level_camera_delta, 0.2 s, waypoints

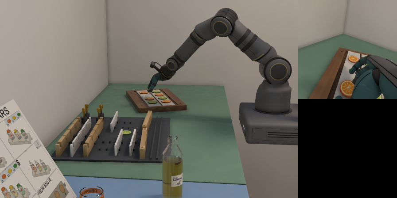R -6 454 1887, -56 83 -1, -3 -1 100, 35, tips 13 7 93, 12 72 94, 5 37 62. Base. Camera 1370, 0 25 97, 100 1 0

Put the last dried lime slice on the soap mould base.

R484500425499480499501t500500500i500500501m500500500
